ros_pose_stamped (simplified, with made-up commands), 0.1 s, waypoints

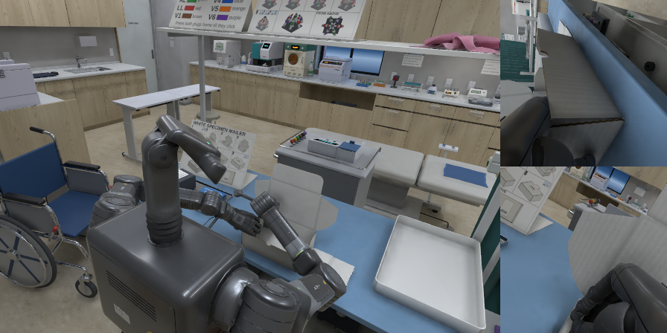R 548 104 94, 20 29 -94, 95 16 25, 0, tips 14 41 124, 21 51 126, 4 49 125, -12 51 121, -28 53 109. L 497 116 30, 64 2 -77, -4 100 -1, 6, tips 14 -40 123, 20 -60 124, 4 -61 125, -13 -61 122, -28 -61 109. Base. Camera -287 -373 788, 75 48 -45, 56 -83 4
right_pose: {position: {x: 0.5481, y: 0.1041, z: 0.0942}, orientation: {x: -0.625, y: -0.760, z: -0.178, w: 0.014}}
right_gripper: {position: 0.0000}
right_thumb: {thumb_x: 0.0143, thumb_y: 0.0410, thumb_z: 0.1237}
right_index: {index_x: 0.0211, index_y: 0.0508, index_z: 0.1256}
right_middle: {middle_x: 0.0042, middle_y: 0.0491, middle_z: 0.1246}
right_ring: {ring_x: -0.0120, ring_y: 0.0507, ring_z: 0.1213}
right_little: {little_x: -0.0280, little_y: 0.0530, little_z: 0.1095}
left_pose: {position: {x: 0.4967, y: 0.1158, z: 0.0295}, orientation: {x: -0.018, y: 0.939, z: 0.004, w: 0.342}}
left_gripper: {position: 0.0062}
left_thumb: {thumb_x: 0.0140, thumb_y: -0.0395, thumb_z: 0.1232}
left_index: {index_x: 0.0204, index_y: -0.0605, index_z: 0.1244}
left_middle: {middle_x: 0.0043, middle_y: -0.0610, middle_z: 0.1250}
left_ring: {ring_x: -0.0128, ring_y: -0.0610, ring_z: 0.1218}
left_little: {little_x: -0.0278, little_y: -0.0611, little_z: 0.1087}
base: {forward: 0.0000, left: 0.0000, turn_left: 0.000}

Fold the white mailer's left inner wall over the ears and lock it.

right_pose: {position: {x: 0.5467, y: 0.1030, z: 0.0775}, orientation: {x: -0.629, y: -0.759, z: -0.165, w: 0.018}}
right_thumb: {thumb_x: 0.0198, thumb_y: 0.0740, thumb_z: 0.1065}
right_index: {index_x: 0.0191, index_y: 0.0317, index_z: 0.1161}
right_middle: {middle_x: 0.0047, middle_y: 0.0410, middle_z: 0.1201}
right_ring: {ring_x: -0.0120, ring_y: 0.0506, ring_z: 0.1213}
right_little: {little_x: -0.0279, little_y: 0.0535, little_z: 0.1095}
left_pose: {position: {x: 0.4971, y: 0.1164, z: 0.0287}, orientation: {x: -0.019, y: 0.939, z: 0.004, w: 0.343}}
left_gripper: {position: 0.0103}
left_thumb: {thumb_x: 0.0138, thumb_y: -0.0387, thumb_z: 0.1232}
left_index: {index_x: 0.0204, index_y: -0.0631, index_z: 0.1243}
left_middle: {middle_x: 0.0043, middle_y: -0.0636, middle_z: 0.1249}
left_ring: {ring_x: -0.0128, ring_y: -0.0636, ring_z: 0.1217}
left_little: {little_x: -0.0279, little_y: -0.0645, little_z: 0.1086}
base: {forward: 0.0001, left: -0.0005, turn_left: 0.000}
